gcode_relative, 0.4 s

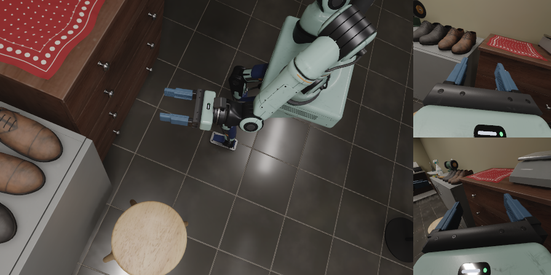R 343 -7 1008, 66 75 -7, 75 -66 4, 94. L 285 469 1008, 97 24 -10, 24 -97 -2, 62. Camera 203 819 1789, -6 -37 -93, -92 -35 19

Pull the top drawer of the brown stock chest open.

T1 G91 G1 X-0.1 Y0.2 Z27.1
T2 G91 G1 X33.6 Y-17.3 Z-29.8 A-9.7 B9.1 C-7.4 S62.0
